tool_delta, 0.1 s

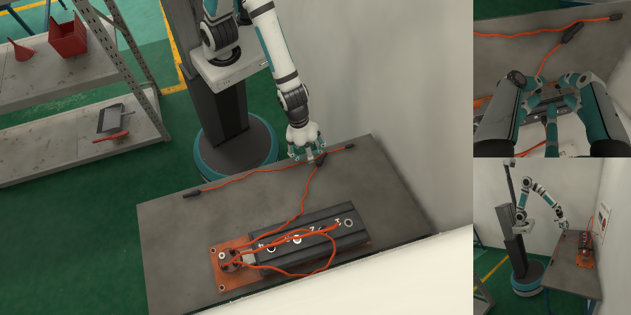R 171 838 426, 27 93 -24, 67 -36 -65, 41, tips 0 -28 147, 27 -9 147, 16 23 147, -17 23 147, -26 -9 147. Base. Camera 1828, -8 89 45, 100 9 0

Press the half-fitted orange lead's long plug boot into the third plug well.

R528504520501497466501t500500500i500500500m500500500r500500500l500499500
